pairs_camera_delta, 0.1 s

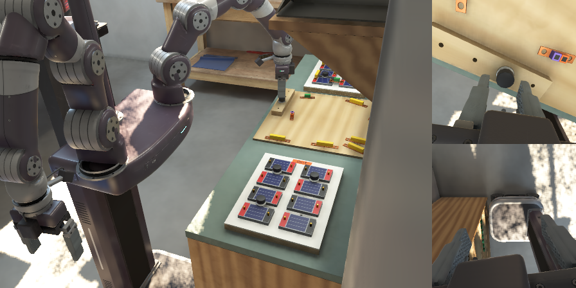R -338 220 836, 7 82 56, -97 -7 24, 94. L 255 -204 1545, 7 83 56, -14 56 -82, 38. Base. Camera 782, -7 -83 -56

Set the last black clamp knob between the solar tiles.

R: position x=+0 y=+0 z=+0 rotation rx=+0.1 ry=+0.0 rz=+0.0 | L: position x=+0 y=+1 z=+0 rotation rx=+0.1 ry=+0.1 rz=+0.0 | base forward=+0 left=+0 turn_left=+0.0
